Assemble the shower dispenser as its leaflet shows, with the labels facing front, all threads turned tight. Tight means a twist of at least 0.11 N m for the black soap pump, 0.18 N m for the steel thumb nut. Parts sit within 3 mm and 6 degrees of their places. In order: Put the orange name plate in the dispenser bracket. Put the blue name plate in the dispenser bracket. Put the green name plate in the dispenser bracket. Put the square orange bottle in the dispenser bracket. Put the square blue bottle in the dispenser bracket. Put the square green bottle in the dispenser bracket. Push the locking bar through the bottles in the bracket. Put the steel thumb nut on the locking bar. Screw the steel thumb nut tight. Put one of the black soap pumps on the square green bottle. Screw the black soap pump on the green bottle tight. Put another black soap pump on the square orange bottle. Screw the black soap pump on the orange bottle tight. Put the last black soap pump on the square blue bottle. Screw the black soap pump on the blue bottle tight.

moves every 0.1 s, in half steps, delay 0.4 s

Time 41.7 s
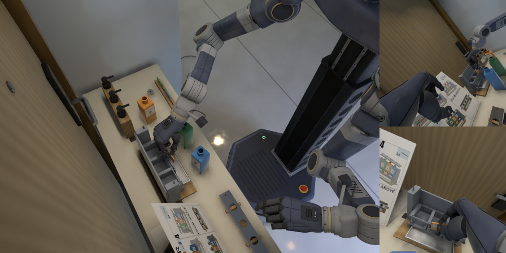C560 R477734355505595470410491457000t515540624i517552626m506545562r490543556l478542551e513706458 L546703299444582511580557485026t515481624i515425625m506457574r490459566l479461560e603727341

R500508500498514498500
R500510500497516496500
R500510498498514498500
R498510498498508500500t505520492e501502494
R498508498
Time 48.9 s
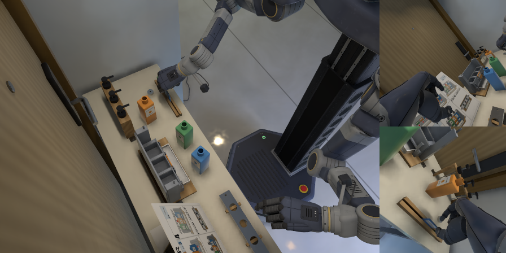C560 R471749434479591537412500452007t515531624i516563625m507543574r490540566l478539560e534694501 L546703299444582511580557485026t515481624i515425625m506457574r490459566l479461560e603727341

R502510500
hold
hold
Rt500503500i500498500
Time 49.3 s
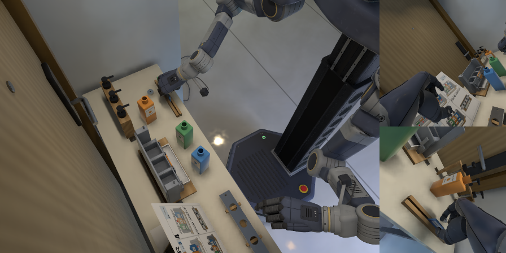C560 R471754434479591537413500452007t515531624i516563625m507543574r490540566l478539560e535697500 L546703299444582511581557485026t515481624i515425625m506457574r490459566l479461560e603727341

Rt500504500i500497500
hold
Rt500504500i500497500
Rt499503500i500497500
Rt499503500i500497500
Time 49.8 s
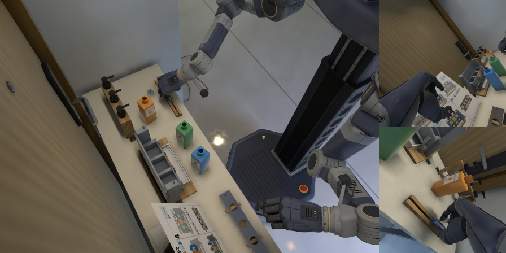C560 R471755434479591537413500452005t516532624i516562625m507543574r490540566l478539560e536697500 L546703299444582511581557485026t515481624i515425625m506457574r490459566l479461560e603727341

Rt499504500i500497500
Rt500504500i500497500
Rt500504500i500496500
Rt500501500i500498500
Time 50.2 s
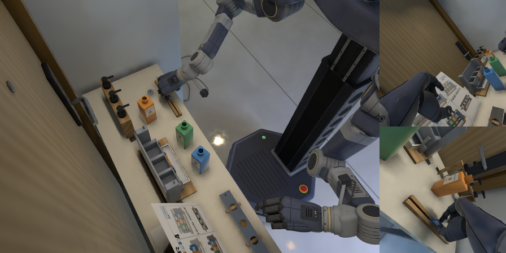C560 R471755434479591537413500452000t515537624i516558625m507543574r490540566l478539560e536697500 L546703299444582511581557485026t515481624i515425625m506457574r490459566l479461560e603727341

Rt501507497i501493497m500500499r500500499l500501499
Rt502515494i503486494m500500497r500500497l501500497
Rt503521491i504481491l501501497
Rt502519492m500500497r500500497
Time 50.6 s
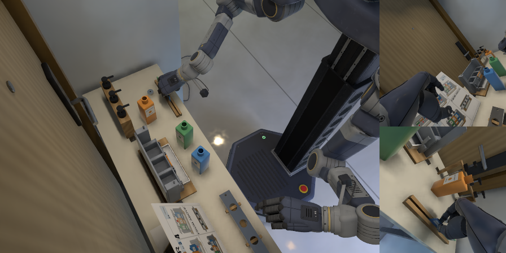C560 R471755434479591537413500452000t515540625i516556626m507543574r490540566l478539560e536697500 L546703299444582511581557485026t515481624i515425625m506457574r490459566l479461560e603727341

Rm500500497r500500497l501500497
Rm500500497l500500498
Rm500500497r500500497l500500498
R502496502m500500497r500500497l500500498
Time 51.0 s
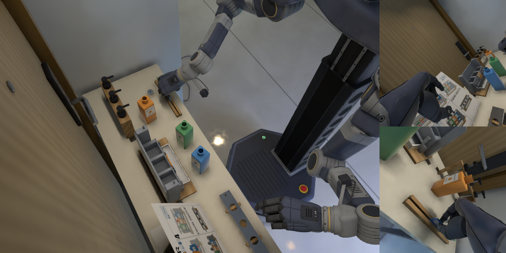C560 R471755434479591537413500452000t515541624i516554625m507544571r490540564l479539557e536697500 L546703299444582511581557485026t515481624i515425625m506457574r490459566l479461560e603727341

R502482502
R502466498m500500497r500501498l500501498e486486501
R501464473e471494485
R500470447500500502500e456510462
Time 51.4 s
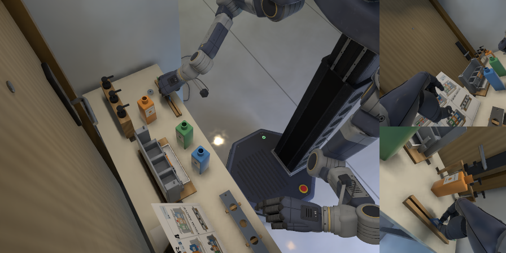C560 R471755434479591537413500452000t515541624i516554625m507544568r490540560l479540554e536697500 L546703299444582511581557485026t515481624i515425625m506457574r490459566l479461560e603727341

R499474423503500505500t503519492m500501498r500501499l500501499
R498476409504498507500
R501476402504498507500
R503476400502500508500r499501499e443514407
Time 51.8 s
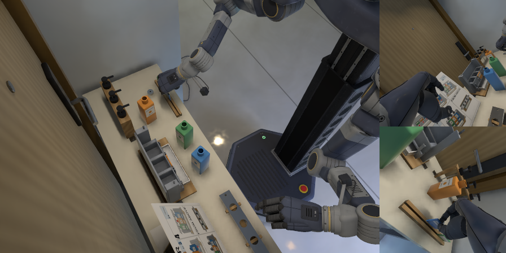C560 R471749430479591537413499452000t515542624i516554625m507544564r490541558l478541552e533696499 L546703299444582511580557485026t515481624i515425625m506457574r490459566l479461560e603727341

R504476399502500508500e444506403
R504476399502498508500e452500400
R503476402502498508500e458496402
R504478407502498508500e465490405
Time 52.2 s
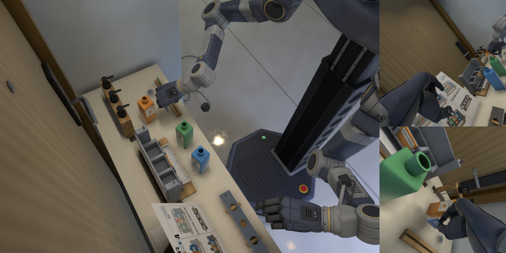C560 R470744410475589539413496451000t515542624i516554625m507545563r490542557l478541551e521701484 L546703299444582511581557485026t515481624i515425625m506457574r490459566l479461560e603727341

R506480417502498508500
R504480428501498506500
R504484438501500506500
R502488449
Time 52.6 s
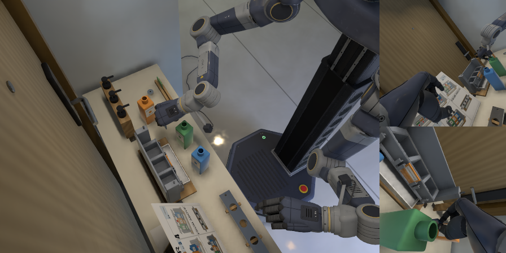C560 R470740391470587540413493450000t515542624i516554625m507545563r490542556l478541551e510701463 L546703299444582511581557485026t515481624i515425625m506457574r490459566l479461560e603727341

R502494459501498504500
R500496467
R500498482
R501498496498500500500
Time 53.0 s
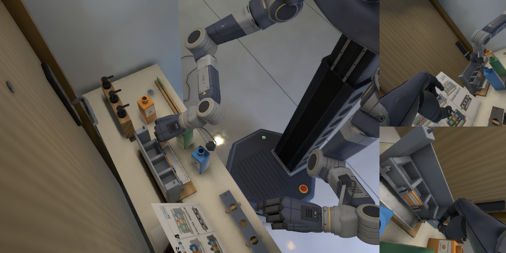C560 R470735373466585541414490450000t515542624i517554625m507545563r490542556l478541551e505699445 L546703298444582511581557485026t515481624i515425625m506457574r490459566l479461560e603727341

hold
hold
hold
hold
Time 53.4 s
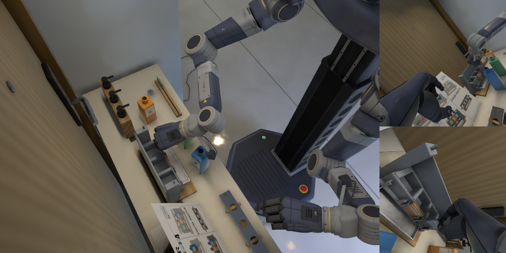C560 R470735367465584541415489449000t515542624i517554625m507545563r490542556l478541551e505697438 L546703298444582511580557485026t515481624i515425625m506457574r490459566l479461560e603727341

R500502502500502500500
R500506502498508500500
R500510502498512502500
R500510500498512502500e502496481
R498510500500508500500
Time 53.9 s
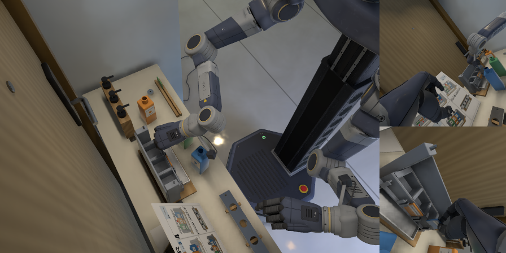C560 R470735367465584541414489450000t515542624i517554625m507545563r490542556l478541551e505698438 L546703298444582511580557485026t515481624i515425625m506457574r490459566l479461560e603727341

R498508500
R500510500
R500508500
R502506500
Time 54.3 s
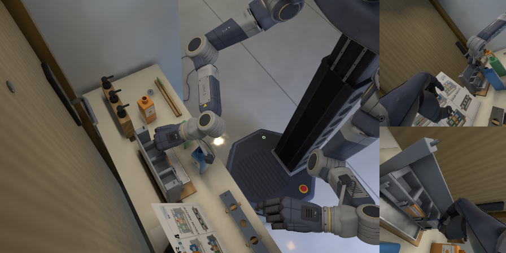C560 R470737367467584542411487456000t515542624i517554625m507545563r490542556l478541551e506698436 L546703298444582511580557485026t515481624i515425625m506457574r490459566l479461560e603727341

R502504500
R502502500
R502502500t504519492r500501499
R502504502498500500500
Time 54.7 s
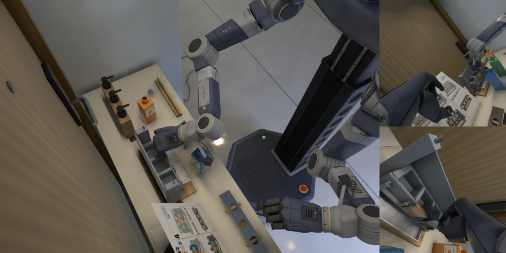C560 R469739367468584543411488457000t515542624i517554625m507545563r490542556l478541551e506698435 L546703298444582511580557485026t515481624i515425625m506457574r490459566l479461560e603727341

R501506504496500499500
R499506506493500495500
R498506509489500494500
R498506509487500494500
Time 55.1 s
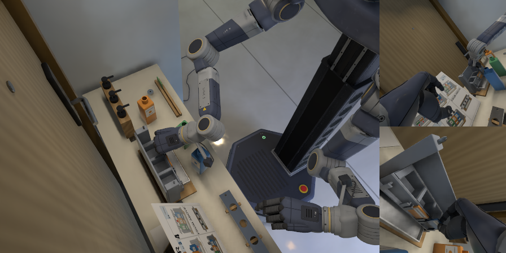C560 R469740366468584543411488457000t515542624i517554625m507545563r490543556l478541551e506698434 L546703298444582511580557485026t515481624i515425625m506457574r490459566l479461560e603727341

R500504508489500494500
R501504506493500495500
hold
hold
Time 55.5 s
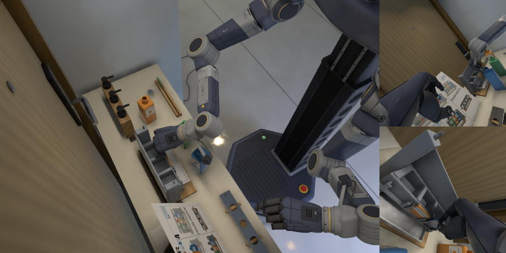C560 R469742367471588538410488458000t515542624i517554625m507545563r490543556l478541551e507700437 L546703298444582511580557485026t515481624i515425625m506457574r490459566l479461560e603727341

hold
Rt502510497i501491497
Rt500501500i500499500
Rt500499500i500501500
Rt500497500i500502500
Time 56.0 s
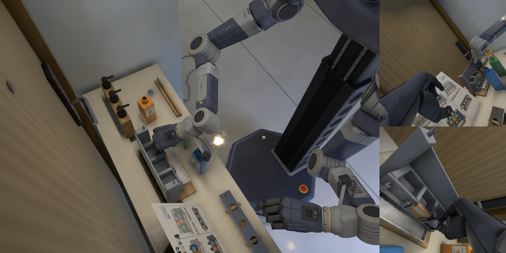C560 R469743367473590534410488458000t515542624i517554625m507545563r490543556l478541551e508701441 L546703298444582511580557485026t515481624i515425625m506457574r490459566l479461560e603727341

Rt501497499i500504499
Rt500494500i499506500m500500502r500499502l500500502
Rt500494500m500497504r500497503l500499504
Rm500500505r500498506l500499503
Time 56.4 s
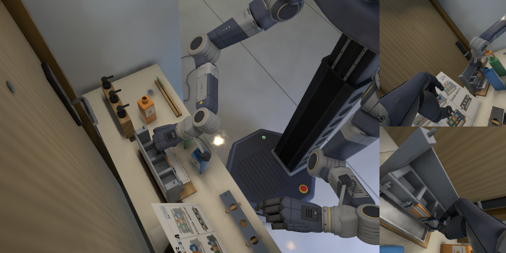C560 R469743367473590534410488458000t515540624i516556625m507545563r490543556l478541551e508701441 L546703298444582511580557485026t515481624i515425625m506457574r490459566l479461560e603727341

Rm500500504r500499504l501498505
Rt501498500m499502505l501500503
Rm499500506r500500502l500500502
Rm500499504r500500502l500500502
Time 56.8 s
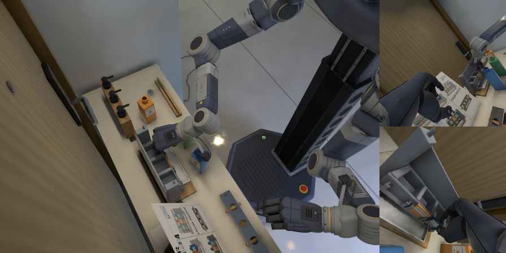C560 R469743368473590534410488458003t515534624i516561625m507544565r490541558l478541553e508701440 L546703298444582511580557485026t515481624i515425625m506457574r490459566l479461560e603727341

Rm500499503r500500502l501499502
R500486502r500500502
R501466504r500500502
R503460524495500497500r500500502
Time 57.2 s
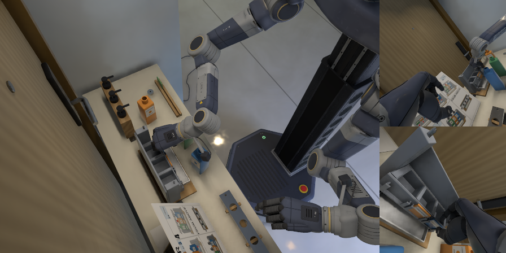C560 R469743368473590534410488458007t515532624i515562625m506544571r490540562l478540557e508701440 L546703298444582511580557485026t515481624i515425625m506457574r490459566l479461560e603727341

R507470556488498492500e501506565
R509482586484496489500e518518602
R508492604481496485500e541526622
R504498611478496482500e562528628
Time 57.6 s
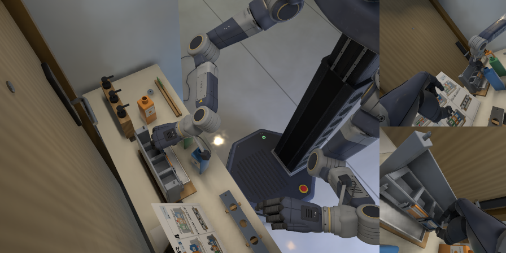C560 R469740368473590534410488458006t515531624i515562625m506543574r490540565l479539559e507700441 L546703298444582511580557485026t515481624i515425625m506457574r490459566l479461560e603727341

R500502614476496482500e580524625
R498504613476496482500e590514615
R496506611478496482500e593504600
R490510612478496482500e590494586
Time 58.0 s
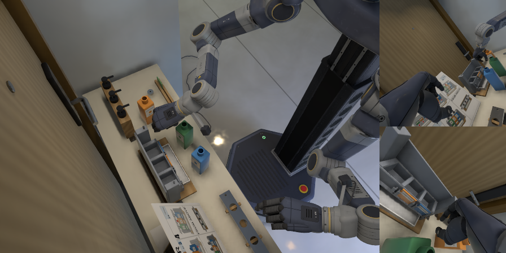C560 R471736384479595523410490457006t516531624i515562625m506543574r490540566l479539559e512704461 L546703299444582511580557485026t515481624i515425625m506457574r490459566l479461560e603727341

R486516613478496482500e582486575
R483518609478496482500e568478564
R482520604478496484500
R480518596481496485500
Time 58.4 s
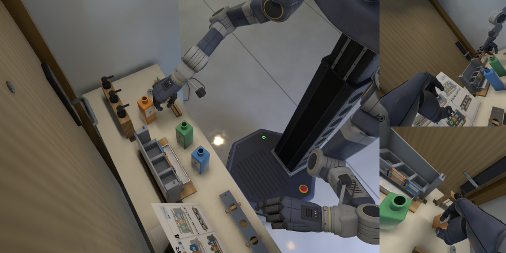C560 R471737407491600505411494455006t516531624i515562625m506543574r490540566l479539559e531707486 L546703299444582511580557485026t515481624i515425625m506457574r490459566l479461560e603727341

R482518583486496491500
R481518569493498493500
R485520556
R487518545500500500500
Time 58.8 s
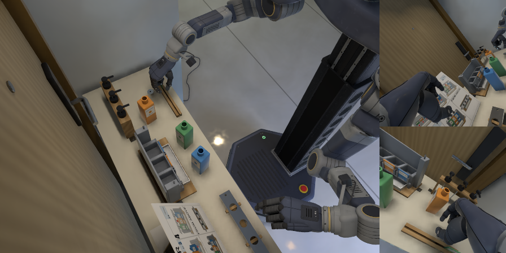C560 R468741430504599488412498453006t516531624i515562625m506543574r490540566l479539559e547704499 L546703299444582511580557485026t515481624i515425625m506457574r490459566l479461560e603727341

R489516535e501496504
R494512522
hold
hold
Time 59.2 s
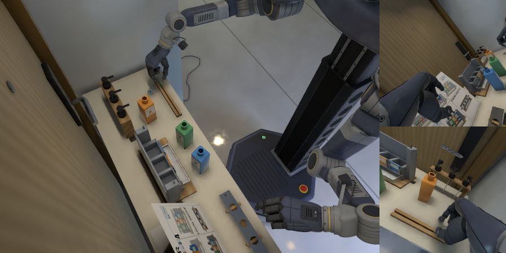C560 R464745445510598481413500452006t516531624i515562625m506543574r490540566l479539559e551702502 L546703299444582511581557485026t515481624i515425625m506457574r490459566l479461560e603727341

R502498500
hold
R502504500
R502516498
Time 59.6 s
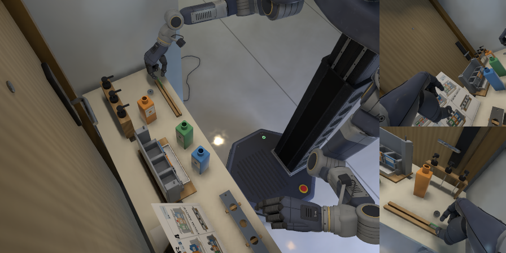C560 R462748451510598481413499451006t516531624i515562625m506543574r490540566l479539559e551701503 L546703299444582511581557485026t515481624i515425625m506457574r490459566l479461560e603727341

R502522498
R502524498500498500500
R502522500
R502518500
R502510500
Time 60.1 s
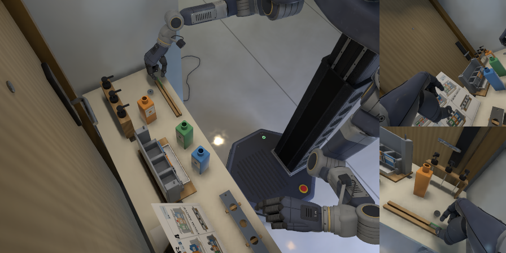C560 R462749451510598481413499452006t516531624i515562625m506543574r490540566l479539559e551702502 L546703299444582511581557485026t515481624i515425625m506457574r490459566l479461560e603727341

hold
hold
Rt499502500i500497500
Rt499503500i500496500
